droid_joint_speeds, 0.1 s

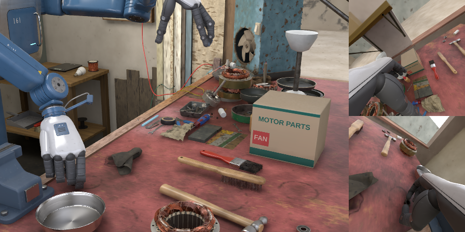R joints -58 123 20 116 44 -58 125, 649 -503 877, 1 0 -100, 68 -74 1, 9, tips 25 44 155, 26 87 156, 9 62 105, -14 57 94, -30 56 85. L joints 86 8 -63 80 46 -98 58, 838 -79 1223, 0 0 -100, -100 0 0, 136, tips 21 15 175, 30 -149 177, 6 -149 178, -18 -150 173, -40 -147 146. Torso joints 409. Camera 1199 -1400 1452, -27 90 -34, 96 28 0

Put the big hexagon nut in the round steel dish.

[0.06, -0.03, -0.02, 0.03, 0.02, -0.02, -0.03, 0.94, -0.001, -0.030, -0.010, -0.009, 0.037, -0.002, 0.000, 0.000, 0.000, 0.000, 0.000, 0.000, 0.000, 0.000, 0.000, 0.00, 0.00, 0.00, 0.00, 0.00, 0.00, 0.00, 0.00, 0.000, 0.000, 0.000, 0.000, 0.000, 0.000, 0.000, 0.000, 0.000, 0.000, 0.000, 0.000, 0.000, 0.000, 0.000, 0.001]
